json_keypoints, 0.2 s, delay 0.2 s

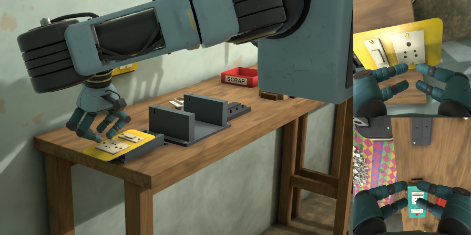R 394 -432 144, 0 0 -100, 100 0 0, 14, tips 19 -15 109, 19 15 109, -19 15 109, -19 -15 110. L 488 145 33, 11 -9 -99, 20 98 -7, 12, tips 19 14 110, 19 -14 109, -19 -14 109, -19 14 109. Base. Camera -313 898 434, 59 -75 -31, -79 -62 0
{"right": {"points": [393.6, -432.0, 263.9, 376.8, -432.3, 143.9, 410.6, -432.3, 143.9], "thumb": [18.6, -15.0, 109.3], "index": [18.6, 14.9, 109.3], "middle": [-18.6, 15.1, 109.2], "ring": [-18.6, -15.4, 109.5]}, "left": {"points": [475.1, 156.2, 151.4, 491.3, 160.6, 31.5, 484.8, 129.1, 33.8], "thumb": [18.6, 14.3, 109.6], "index": [18.6, -14.1, 109.0], "middle": [-18.6, -13.7, 109.4], "ring": [-18.6, 14.4, 109.1]}, "base": [0.0, 0.0, 0.000]}

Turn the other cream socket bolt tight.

{"right": {"points": [393.7, -432.3, 263.7, 377.1, -432.6, 143.7, 410.5, -432.5, 143.8], "thumb": [18.6, -15.0, 109.2], "index": [18.6, 15.0, 109.2], "middle": [-18.6, 15.6, 109.4], "ring": [-18.6, -15.4, 109.6]}, "left": {"points": [474.9, 158.5, 144.9, 482.0, 170.1, 24.6, 493.1, 140.0, 26.6], "thumb": [18.6, 14.3, 109.5], "index": [18.6, -14.2, 109.0], "middle": [-18.6, -13.8, 109.3], "ring": [-18.6, 14.4, 109.0]}}
